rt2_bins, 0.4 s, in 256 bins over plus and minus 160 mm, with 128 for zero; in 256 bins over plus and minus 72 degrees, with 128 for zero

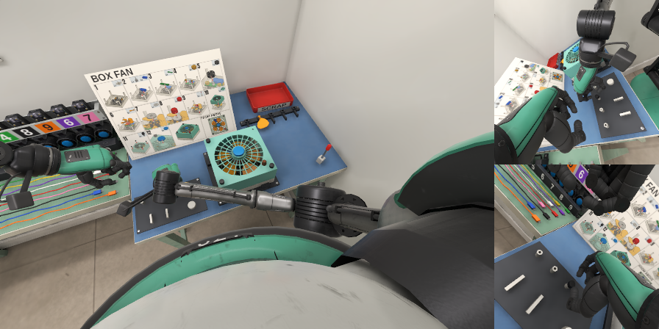R 377 159 838, 0 0 -100, 94 34 0, 13, tips 17 27 107, 18 65 109, 6 44 64, -10 42 57, -22 42 52. L 383 264 950, 0 -1 -100, -34 94 -1, 7, tips 18 -31 106, 18 -62 108, 6 -44 74, -10 -40 66, -21 -39 59. Base. Head -15 59. Camera 73 -17 1423, 49 -13 -86, -26 -97 1

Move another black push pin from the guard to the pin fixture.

0 125 112 191 128 128 126 213 128 129 127 128 128 128 128 128 133 128 128 131 128 127 131 128 127 128 128 128 128 232 128 128 128 128 128 128 128 128 128 128 128 128 128 128 128 128 128 128 128 128
